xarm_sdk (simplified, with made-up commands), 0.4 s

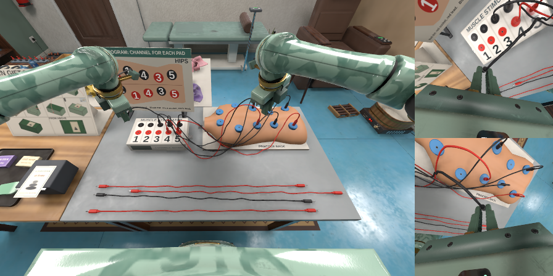R 528 -204 236, 17 -23 -96, 59 -75 29, 10. L 524 297 207, 16 16 -97, -74 -63 -23, 10. Base. Head 0 53. Camera 132 0 594, 61 0 -80, 0 -100 0
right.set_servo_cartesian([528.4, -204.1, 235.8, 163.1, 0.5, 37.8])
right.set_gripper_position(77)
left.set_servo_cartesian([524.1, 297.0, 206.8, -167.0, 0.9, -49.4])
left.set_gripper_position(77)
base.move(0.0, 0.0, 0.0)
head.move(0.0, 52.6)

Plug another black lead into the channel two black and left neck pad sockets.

right.set_servo_cartesian([568.7, -138.1, 237.1, 166.8, -14.2, 27.5])
right.set_gripper_position(0)
left.set_servo_cartesian([571.2, 282.4, 208.2, -169.5, -13.0, -41.5])
left.set_gripper_position(0)
base.move(-0.1, 0.0, 0.0)
